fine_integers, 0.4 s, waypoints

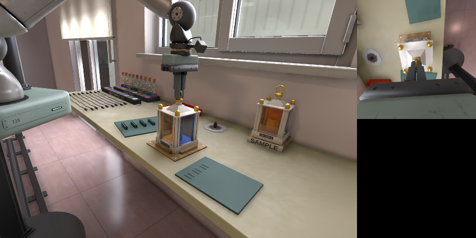R 564 185 924, 1 0 -100, -56 -83 0, 3. Base. Camera 715 -400 1052, -23 91 -33, 96 26 5
56380,18468,92377,-30053,9126,-83,335,0,0,0

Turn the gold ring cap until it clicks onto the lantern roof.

56387,18478,92081,-30101,9041,22,0,-8,6,-1
